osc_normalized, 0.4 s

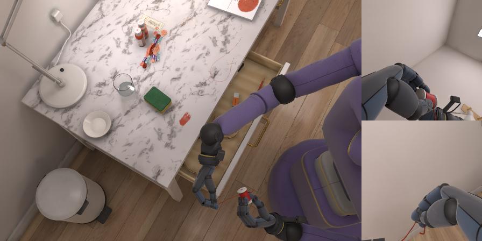R 623 -7 956, -28 89 -36, 96 24 -17, 0, tips 17 41 105, 26 39 106, 7 39 106. L 533 7 976, 24 -89 38, -84 -39 -38, 8, tips 19 -27 105, 26 -50 107, 7 -50 107. Camera 675 90 1976, -2 -34 -94, -97 25 -7

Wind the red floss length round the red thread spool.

[-0.274, -0.151, -0.206, 0.272, -0.037, -0.298, 1.00, 0.000, 0.000, 0.000, 0.000, 0.000, 0.000, 0.000, 0.000, 0.000, -0.001, -0.002, 0.001, 0.000, 0.000, 0.000, 1.00, 0.000, 0.000, 0.000, 0.000, 0.000, 0.000, 0.000, 0.000, 0.000]
